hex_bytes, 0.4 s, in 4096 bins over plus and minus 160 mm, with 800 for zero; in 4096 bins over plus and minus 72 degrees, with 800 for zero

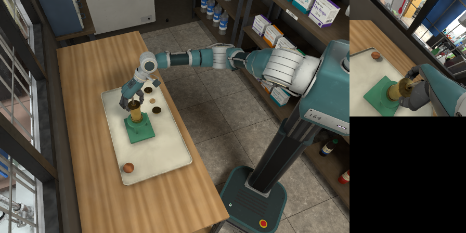R -194 874 712, 1 100 0, -85 1 -52, 51, tips 16 14 124, 24 80 125, 6 81 125, -9 40 58, -21 40 53. Base. Camera 1861, -1 81 59, 100 1 0

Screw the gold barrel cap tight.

8058158017FB80AC72A048008008008008008008008008007F48087F77FC80D7F7800800800
